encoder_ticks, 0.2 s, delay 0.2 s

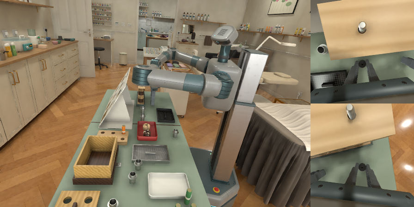R joints 97 41 -100 120 -88 83 -94, 517 -174 27, 0 0 -100, -13 -99 0, 28. L joints 95 17 -97 114 92 -83 113, 485 -1 27, 0 0 -100, 27 -96 0, 28. Torso joints 538. Base. Camera 276 1200 580, 14 -90 -42, -98 -19 9
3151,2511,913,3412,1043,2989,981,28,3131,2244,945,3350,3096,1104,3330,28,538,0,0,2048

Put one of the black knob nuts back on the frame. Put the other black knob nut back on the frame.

3235,2496,967,3348,1159,3065,737,20,3227,2249,1004,3319,3215,1053,3601,22,538,0,0,2048
